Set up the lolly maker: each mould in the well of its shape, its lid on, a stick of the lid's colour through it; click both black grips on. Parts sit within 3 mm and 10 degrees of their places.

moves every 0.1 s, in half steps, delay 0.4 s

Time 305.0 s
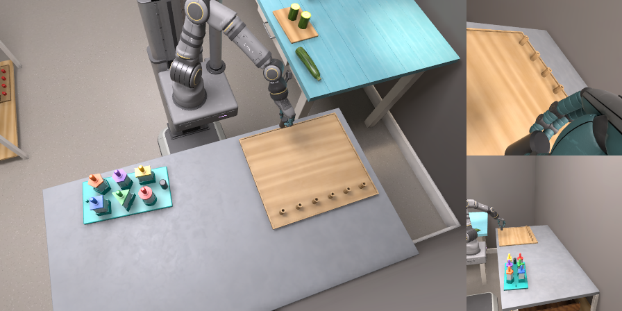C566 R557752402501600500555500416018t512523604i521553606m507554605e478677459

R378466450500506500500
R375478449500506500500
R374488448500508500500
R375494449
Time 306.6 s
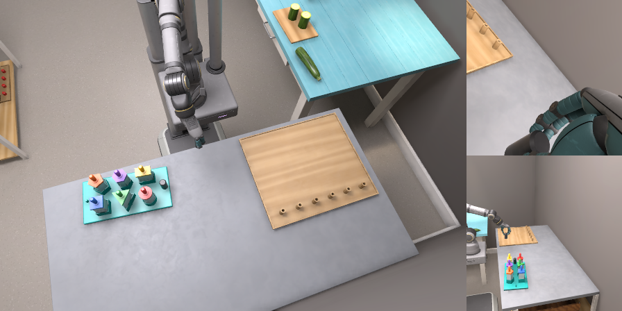C566 R472738367501600501541500409018t514523604i521553606m506554605e452678467

R374504448500508503500t502533484i497481492
R375504449500508503500
R375502449498508501500
R375502449498506501500
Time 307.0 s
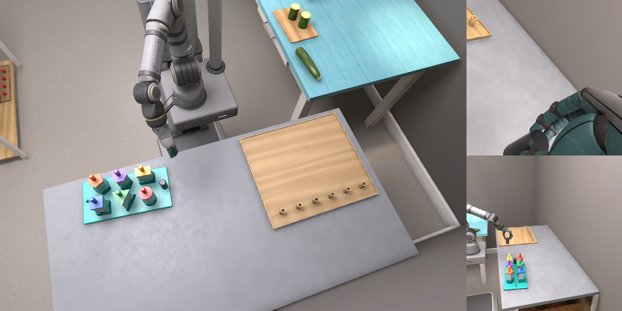C566 R453738359501600500538500407018t516523604i521553606m506553605e451676459

R376502446498506501500i494483493
R376502446500506503500
R376506446498506501500
R377512448498506501500
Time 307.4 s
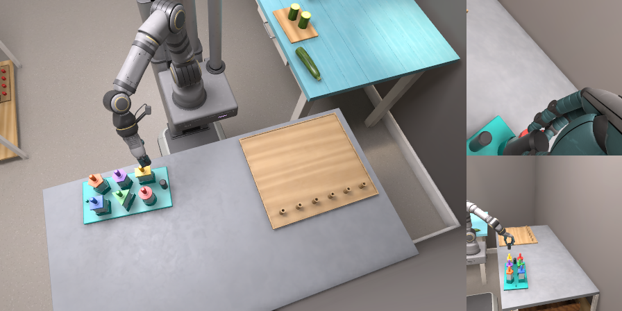C566 R428739350501600501533500406017t514523604i524552606m506554605e456674437

R378522450498508501500
R381530453500508500500
R386544454500508500500
R390558455
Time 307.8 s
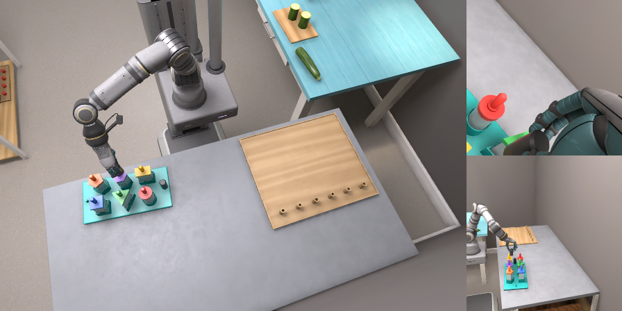C566 R406740340501600500530500405017t514524604i522553606m506554605e456682411

R404578460498506501500
R419594466498506501500
R441606475
R461608482498504501500
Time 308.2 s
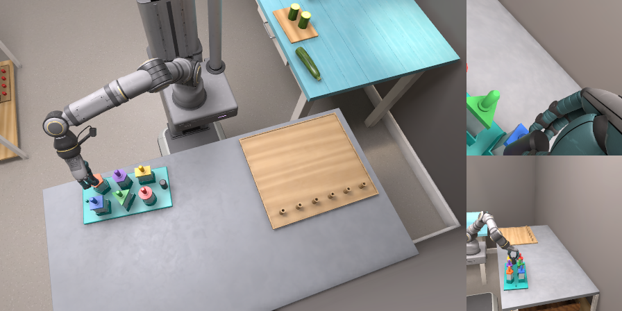C566 R388745333501600501526501404017t514524604i522553606m506554605e446692400

R479592489
R491568494
R498538497
hold
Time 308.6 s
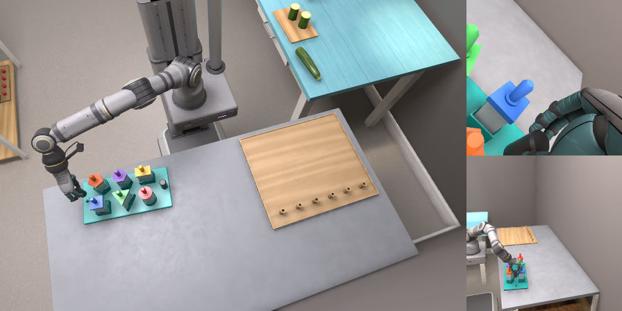C566 R373764327501600501524500403017t514524604i522553606m506554605e429710394

hold
hold
hold
hold
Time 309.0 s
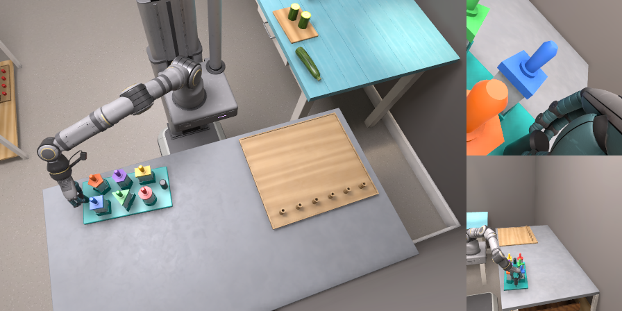C566 R372773326500600500523500403017t514524604i522553606m506554605e428714393

R501500502
R502500503
hold
R503498500
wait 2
R498500501494500499500
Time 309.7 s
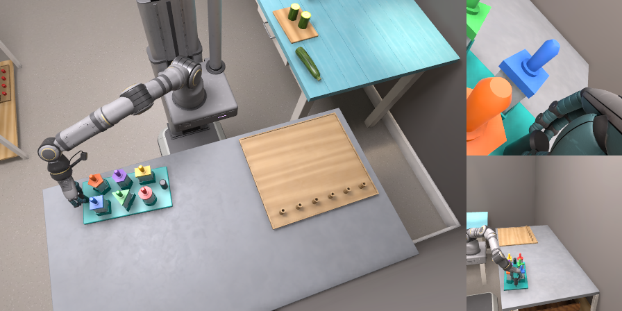C566 R372774327500600500523500403017t514524604i522553606m506554605e428713393

R500502503492500499500
R500508503492500499500
R501516502t502532484
R500522500e501512494
R500522500
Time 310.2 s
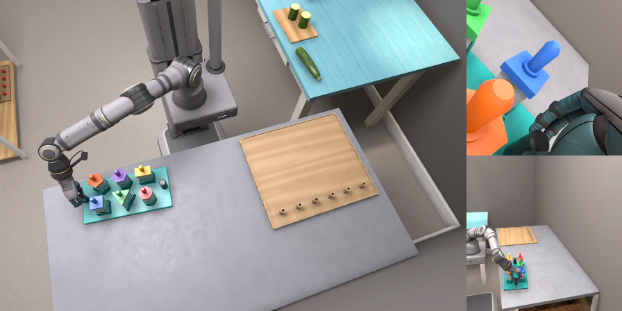C566 R372774327501600498523498403017t514524604i522553606m506554605e428712393

R500522500
R500520500
hold
R502510499
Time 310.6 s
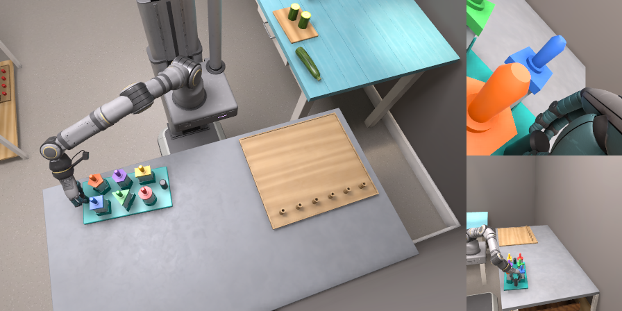C566 R372776327501600496523496403017t513524604i522553606m506554605e428713393

Rt505531486
hold
hold
R500506500t503517495i497491497m499492497
